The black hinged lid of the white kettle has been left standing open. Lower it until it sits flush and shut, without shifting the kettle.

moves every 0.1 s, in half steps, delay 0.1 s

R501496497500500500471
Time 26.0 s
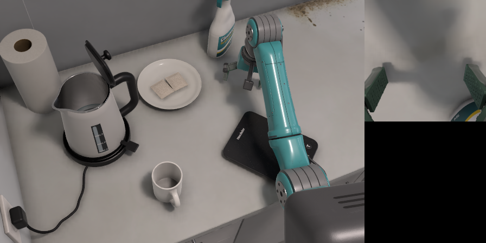C558 R551743441492599511402491516096

R499484494502502504500
R497462488504506509500
R493442483509510516500
R488426481514512522500
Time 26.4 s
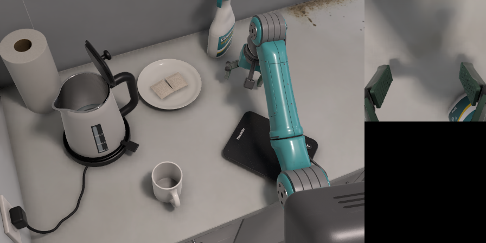C558 R551738440488598514403486519078

R478416479516512528500
R470412476515512530500
R458410474512512532500
R450408476506512534500
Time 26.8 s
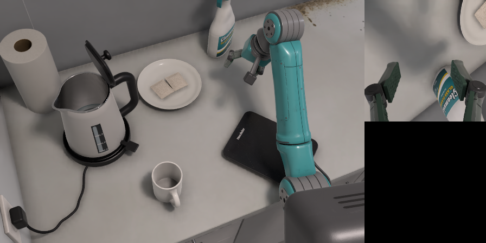C558 R545720435470592527410463525067

R441410475499510533500
R432414475495508533500
R425420474490506533500
R423424472483506531500
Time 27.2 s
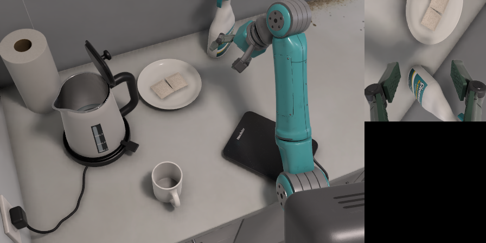C558 R531701430451582529424443532067

R420430471477506527500
R418436472474506526500
R416444473473506523500
R421448473471506519500
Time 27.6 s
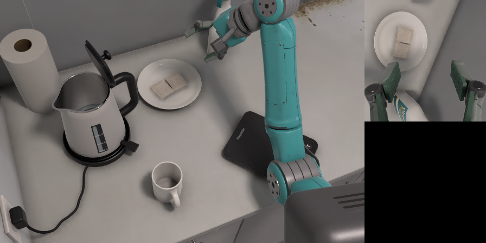C558 R513686424436575518438436546067

R423454472468506516500
R425458474466506512500
R427462473465506509500
R429466472466506506500
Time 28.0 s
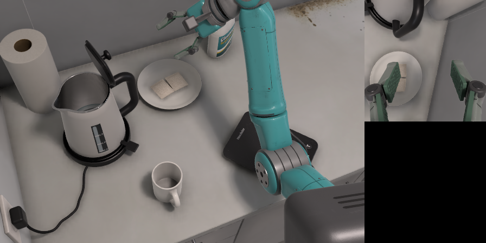C558 R496677418429571503447444564067

R436470473467506505500
R443476475471506504500
R456480480477506501500
R467486484483504501500
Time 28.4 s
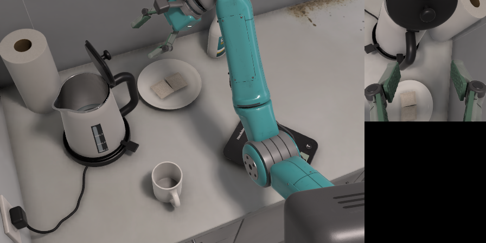C558 R482672413427568490452460578067

R481490491489502500500
hold
hold
hold
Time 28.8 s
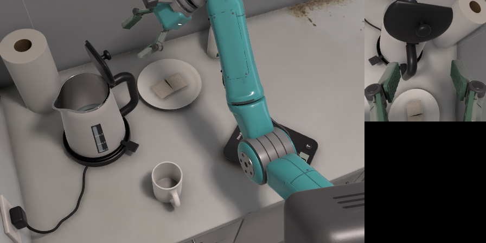C558 R479670411427567486453466581067

hold
R501496497
R503494497
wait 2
R498498496500500500473
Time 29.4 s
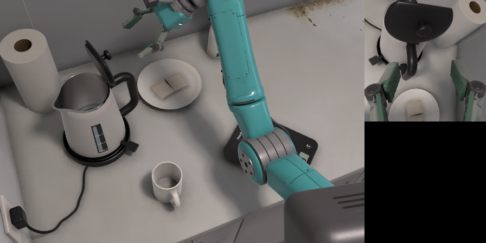C558 R479670411427567487453465581067

R483504490491500500500
R465510485482500499500
R455510482477500497500
R456508478475500498500
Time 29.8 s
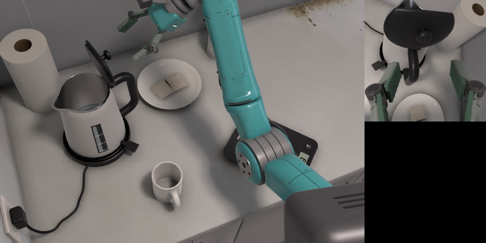C558 R475671410428567482453471583061

R462506477476500500500
R472504481480500498500
R484500487487500499500
R489498490491498500500
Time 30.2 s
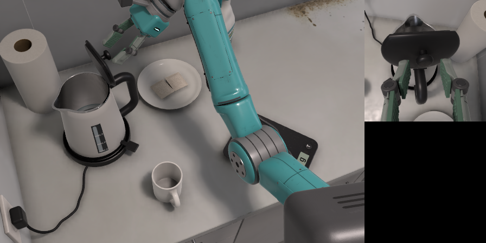C558 R466674406429564470452488587040

hold
hold
hold
R502498499501500502481
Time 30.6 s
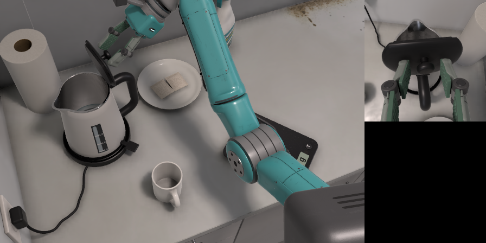C558 R465674405429563467452491587040

hold
hold
R501496497
hold
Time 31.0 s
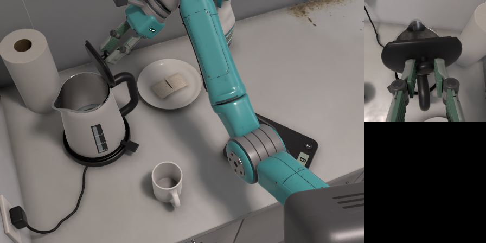C558 R465674405429562467452491587023

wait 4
R503496497
hold
hold
R491494489501500497500
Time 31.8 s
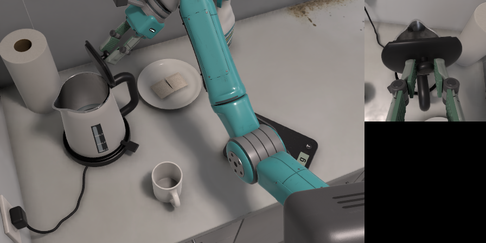C558 R465674405429562467452491587023

R479494481502500495500
R469498474506500493500
R467502473506500493500
R463508470505500491500
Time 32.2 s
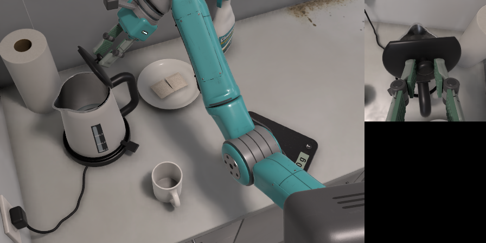C558 R460674402431565469452490587023

R463516470507500491500
R466522471507500491500
R469526474505500491500
R475528478506498493500
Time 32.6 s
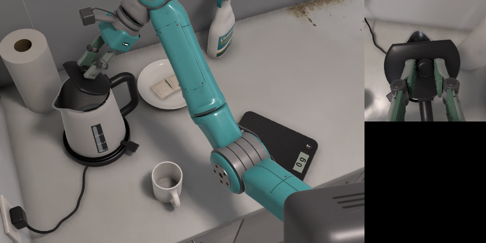C558 R452678396436572473451490587024

R481530482506498493500
R487526486504500494500
R493524490502500495500
R497520493
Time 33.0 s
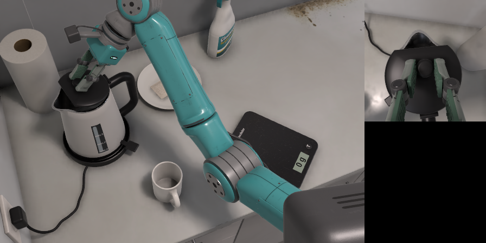C558 R447684393440576475451489586023

R500520496
R501522497
R501524497
R501522497
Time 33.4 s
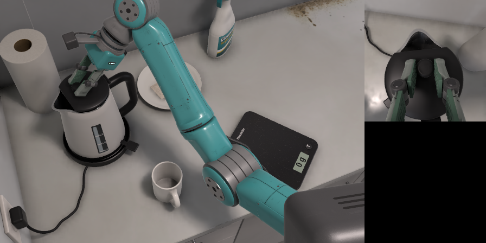C558 R447687392440577476450488586023

hold
hold
R501512497501500497509
R501504497501500497521
R503502497
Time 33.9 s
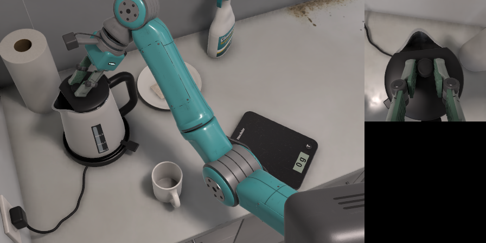C558 R447687392441577476450489586023

hold
hold
hold
hold
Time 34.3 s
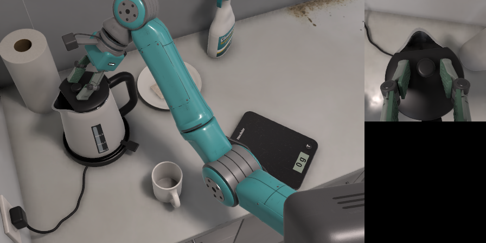C558 R447688392441577476450489586044

R504494500500500500540
R515470509499500503540
R528444519497500508540
R546428530501500513528
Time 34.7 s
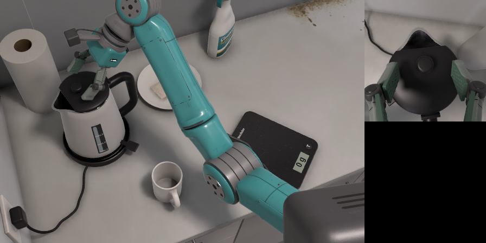C558 R449684393440576475450489586078

R557430536505500515500
R558444538505500515500
R549460533503500512500
R528476519
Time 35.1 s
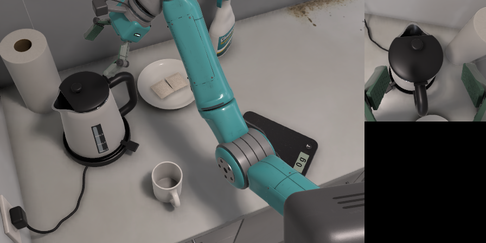C558 R460671401432570477452482586096

R509490505501498502500
R501498497
hold
hold
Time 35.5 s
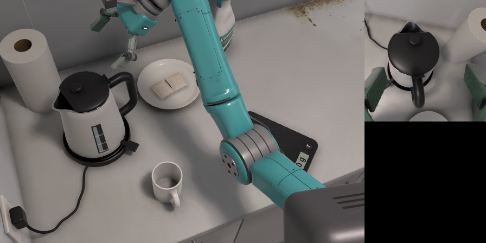C558 R462669403431569477452481585096

R501498497
hold
hold
hold
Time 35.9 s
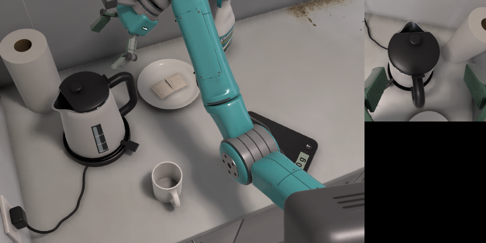C558 R462669403431569477452481585096

hold
hold
hold
hold
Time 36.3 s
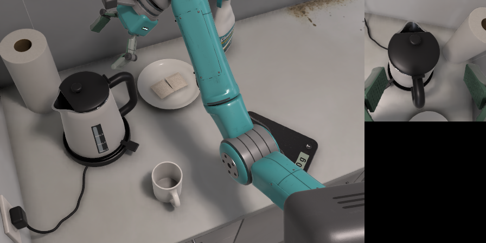C558 R462669403431569477452481585096

done
